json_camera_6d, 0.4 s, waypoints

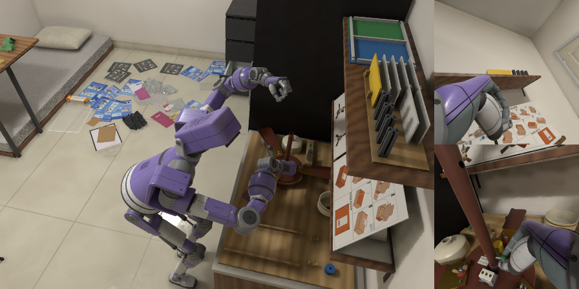R 346 108 1703, 9 8 99, 98 15 -10, 3, tips 16 33 125, 16 57 126, 7 44 67, -10 42 60. L 275 -183 1407, 30 90 -31, -39 41 83, 0, tips 17 -39 106, 19 -51 107, 7 -44 68, -10 -41 61. Base. Camera 2181, -1 -71 -71
{"right": {"position": [0.346, 0.108, 1.703], "rotation": [0.154, -0.986, 0.070, 0.984, 0.147, -0.102], "gripper": 0.003, "thumb": [0.016, 0.033, 0.125], "index": [0.016, 0.057, 0.126], "middle": [0.007, 0.044, 0.067], "ring": [-0.010, 0.042, 0.060]}, "left": {"position": [0.275, -0.183, 1.407], "rotation": [-0.874, 0.126, -0.469, -0.385, 0.409, 0.827], "gripper": 0.000, "thumb": [0.017, -0.039, 0.106], "index": [0.019, -0.051, 0.107], "middle": [0.007, -0.044, 0.068], "ring": [-0.010, -0.041, 0.061]}, "base": [0.000, 0.000, 0.000]}

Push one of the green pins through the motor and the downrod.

{"right": {"position": [0.345, 0.105, 1.706], "rotation": [0.174, -0.983, 0.056, 0.979, 0.166, -0.119], "gripper": 0.000, "thumb": [0.016, 0.038, 0.123], "index": [0.016, 0.052, 0.125], "middle": [0.006, 0.044, 0.067], "ring": [-0.010, 0.042, 0.060]}, "left": {"position": [0.275, -0.183, 1.407], "rotation": [-0.874, 0.126, -0.469, -0.385, 0.409, 0.827], "gripper": 0.000, "thumb": [0.018, -0.041, 0.105], "index": [0.019, -0.050, 0.107], "middle": [0.007, -0.044, 0.069], "ring": [-0.010, -0.041, 0.062]}, "base": [0.000, 0.000, 0.000]}
